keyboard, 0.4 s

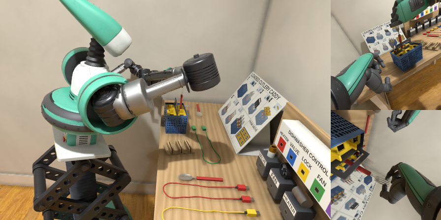R 114 349 1029, 98 19 7, -8 3 100, 7, tips 18 31 107, 18 60 109, 6 45 66, -10 42 59, -22 41 53. L -31 468 1183, 29 87 -39, -91 37 15, 19, tips 16 -23 107, 17 -71 108, 6 -43 74, -10 -41 66, -21 -40 59. Base. Camera 583, 3 43 90, 100 -7 0

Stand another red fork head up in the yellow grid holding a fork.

R> f45 x4
